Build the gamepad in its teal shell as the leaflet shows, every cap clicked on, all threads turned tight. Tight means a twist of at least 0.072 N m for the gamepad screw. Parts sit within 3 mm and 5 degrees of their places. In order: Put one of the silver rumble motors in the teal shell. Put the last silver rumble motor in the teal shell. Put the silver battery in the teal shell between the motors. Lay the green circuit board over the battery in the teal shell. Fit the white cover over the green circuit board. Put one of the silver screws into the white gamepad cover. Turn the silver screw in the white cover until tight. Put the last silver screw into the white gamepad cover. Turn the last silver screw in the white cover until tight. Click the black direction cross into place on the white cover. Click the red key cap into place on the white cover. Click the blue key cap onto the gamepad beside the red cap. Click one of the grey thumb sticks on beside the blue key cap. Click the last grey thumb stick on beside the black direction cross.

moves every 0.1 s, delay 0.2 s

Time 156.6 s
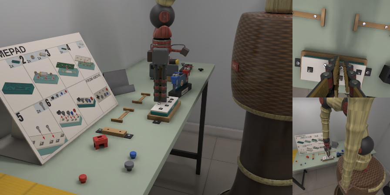C521 R511583475500600500535500594008e540413479

R502499503500530500500
hold
R501499501500502500500
hold
hold
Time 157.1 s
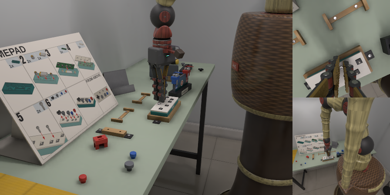C521 R511583476500600500573500569008e540413480

R502499502500517500500
R503499502501535500500
R503499502501543500500
R503499502500543500500
R503499502500544500500
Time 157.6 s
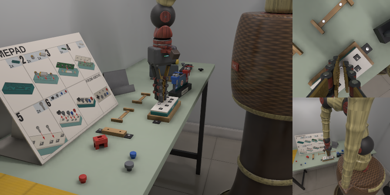C521 R512583476500600501594500535008e540413480

R503499501500541500500
R503499501500526500500
R502499501500510500500
R501499501
hold
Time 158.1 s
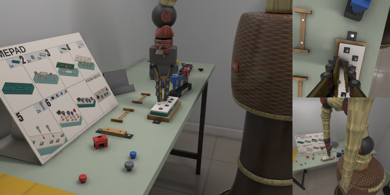C521 R513583476500600500598500481008e541413480

R501500501500502500500
R502500501500512500500
R502500500500523500500
R503501500501529500500
R502500500501530500500
R502500500500520500500
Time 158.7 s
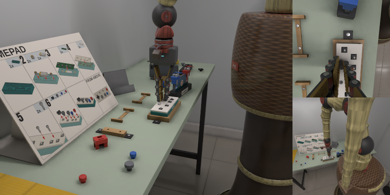C521 R513583476500600500592500460008e541413480

R501499501500508500510
R501499501500502500507
hold
hold
hold
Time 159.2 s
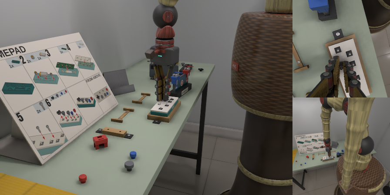C521 R514583476500600501579500439009e541413479

hold
R501499501
R501496501
R500494500500498500500
R499493498500490500500
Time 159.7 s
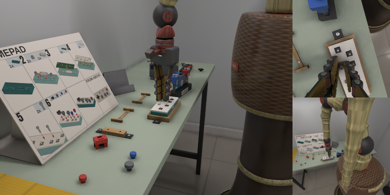C521 R514583476500600501579500439015e541412479

R498494496500481500500
R497496495499474500500
R496498494499470500500
R496499493500469500500
R495498492500467500500
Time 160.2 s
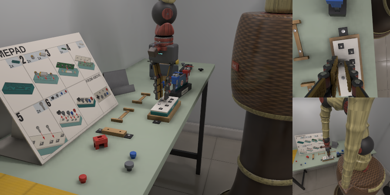C521 R512580474500600500594500465015e541411478

R494498490500458500500
R493499488500451500500
R495502490499464500500
R498503495499483500500
R500503499
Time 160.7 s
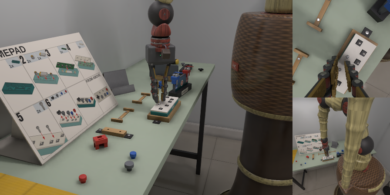C521 R509581468500600501593500537015e540412474

hold
R501499501500500500500
hold
hold
R501500500
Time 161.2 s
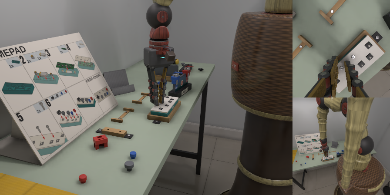C521 R508582468500600501590500544015e540413474

R501501500
hold
R502500501500500500485
hold
hold
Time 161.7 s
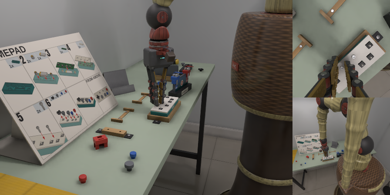C521 R508582467500600500590500544015e540414473

hold
hold
hold
hold
hold
R501500501500502500500
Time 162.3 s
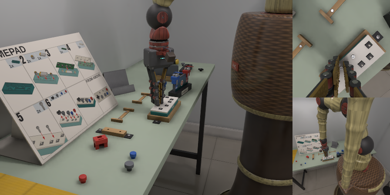C521 R508583467500600501590500544008e540414473

R502500501500514500500
R503501502500527500500
R503501502500535500500
R503501502500539500500
R504501501501541500500
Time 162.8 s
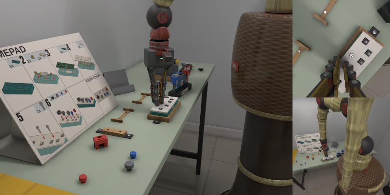C521 R509583467500600500598500520008e540414474

R503501501501539500500
R503501501500525500500
R502501501500510500500
hold
hold
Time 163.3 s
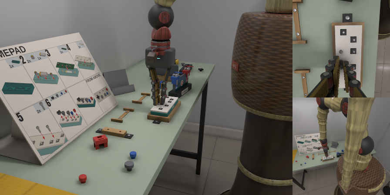C521 R510583467500600500593500464008e540414473

R501500501
R501499501500501500510
R501498501500501500508
hold
hold
hold
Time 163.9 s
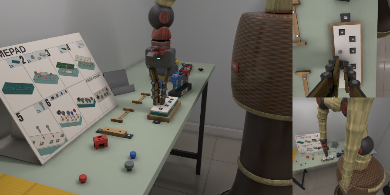C521 R510583467500600500593500463008e540413473

hold
R501498501
R501489501
R501477502500499500500
R502463506500497500500e517474507
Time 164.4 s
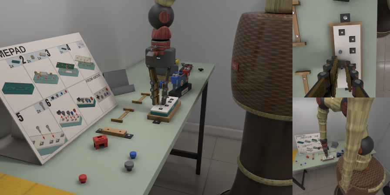C521 R510581467500600500593500462016e541412474

R507456514500496500520e523468513
R512453527500494500500
R517454539500494499500
R521464550500494499500
R524474557500493499500
